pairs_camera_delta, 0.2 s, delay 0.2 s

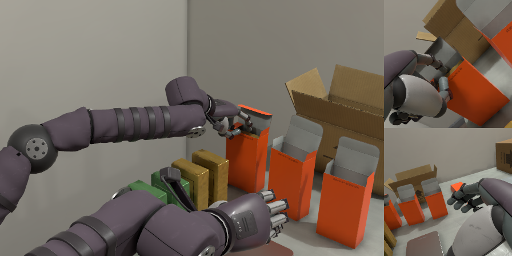R 59 140 906, -11 19 98, 95 -27 16, 114, tips 15 -24 137, 21 109 141, 4 109 141, -13 110 136, -28 111 118. L 94 37 1483, 11 72 68, -73 52 -44, 0, tips 24 -74 113, 22 -119 138, 5 -31 68, -9 -30 61, -20 -27 60. Camera 841, 1 -90 -44

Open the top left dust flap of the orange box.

R: position x=+0 y=+0 z=+0 rotation rx=+0.0 ry=+0.0 rz=-0.1 | L: position x=-27 y=-5 z=+29 rotation rx=+10.7 ry=+1.8 rz=+11.0 thumb thumb_x=+0 thumb_y=+0 thumb_z=+0 index index_x=+0 index_y=+0 index_z=+0 middle middle_x=+0 middle_y=+1 middle_z=+0 ring ring_x=+0 ring_y=+0 ring_z=+0 little little_x=+0 little_y=-3 little_z=-3
